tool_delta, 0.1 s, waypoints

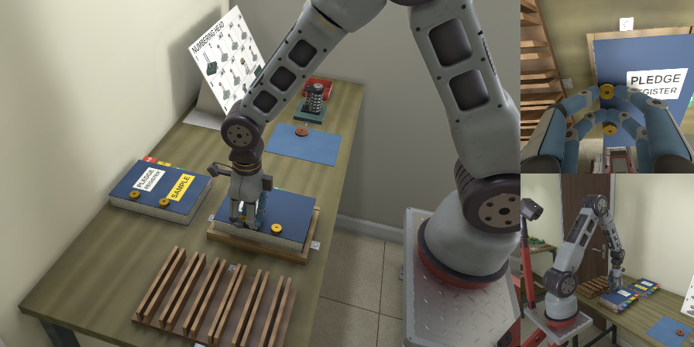R 10 667 627, 7 100 -2, 33 0 95, 18, tips 19 -17 147, 18 17 147, -18 5 142, -18 -6 142. Base. Camera 747, 3 65 76, 100 -5 0

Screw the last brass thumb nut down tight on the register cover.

R500494499503500543486t500520491i500472487m500485492r500515492 B500499500
